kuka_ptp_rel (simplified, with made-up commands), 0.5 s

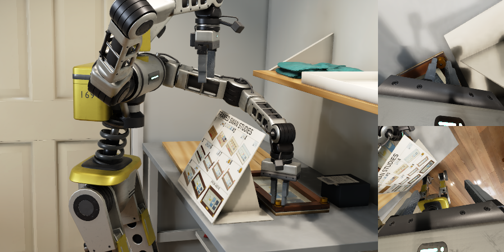R joints 147 43 -106 114 -44 97 -113, 303 -157 435, 0 0 -100, 0 -100 0, 110. L joints 78 6 -101 61 -95 74 -48, 508 16 46, 0 0 -100, -97 26 0, 21. Torso joints 451. Base. Camera 577 -1622 600, -21 96 -20, 98 22 3

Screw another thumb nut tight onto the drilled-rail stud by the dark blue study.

L: PTP_REL {A1 0.21, A2 -0.11, A3 -0.40, A4 0.12, A5 0.26, A6 -0.19, A7 -23.25}
L: GRIP(11.7)
